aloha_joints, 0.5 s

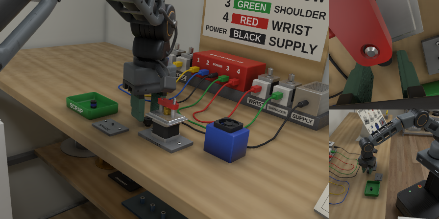R joints 8 51 65 1 62 129, 641 -79 909, 1 1 -100, -67 74 0, 34. Torso joints 486. Camera -60 -227 1193, 92 15 -36, 18 -98 7
[0.139, 0.897, 1.142, 0.015, 1.090, 2.258, 0.37, 0.486]

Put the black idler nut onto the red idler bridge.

[0.143, 0.907, 1.158, 0.015, 1.065, 2.253, 0.37, 0.486]
